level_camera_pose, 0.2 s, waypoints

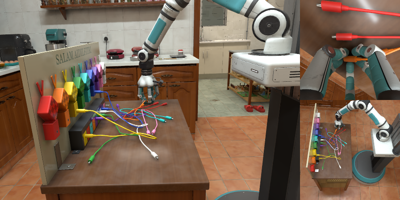R -22 368 1227, 2 100 4, -99 1 13, 21, tips 0 -18 146, 19 -6 146, 11 16 146, -11 15 147, -24 -8 146. Base. Camera 1184, -1 28 96, 100 4 0
R495592557502600504401501513021t500500500i500500500m500500500r500500500l500500500 B500500500

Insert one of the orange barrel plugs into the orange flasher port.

R495591557502600504401501513012t500506500m500500501r505493500
